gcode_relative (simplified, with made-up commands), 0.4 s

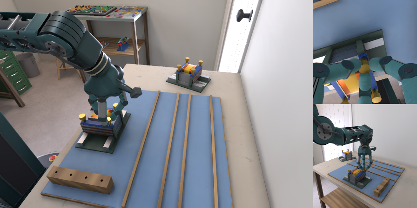R 534 32 102, -11 -10 -99, -68 -72 15, 13, tips 0 -15 151, 14 8 151, -12 7 151. Base. Camera 771 -285 455, -21 74 -64, 97 25 -3

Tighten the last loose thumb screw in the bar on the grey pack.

G91 G1 X0.8 Y-0.3 Z-0.2 A-0.2 B-0.2 C-25.1 S14.0
M100 (thumb) 0.0 -10.1 4.2
M100 (index) 13.4 8.2 7.2
M100 (middle) -12.0 7.5 7.3
